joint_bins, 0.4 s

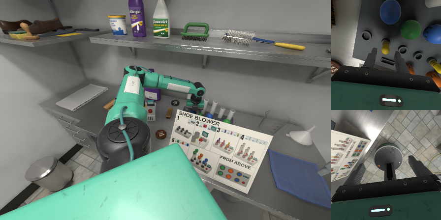R joints 111 25 -92 106 -70 92 -99, 499 -39 358, 0 0 -100, 0 -100 0, 110. L joints 86 77 -102 95 88 -74 73, 526 548 94, 0 0 -100, 82 -58 0, 44. Torso joints 760. Base. Head 65 40. Camera 91 79 661, 32 69 -65, 91 -42 0

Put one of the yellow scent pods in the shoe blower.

128 128 128 128 128 128 128 255 122 126 127 126 126 136 129 103 128 128 128 128 128 128
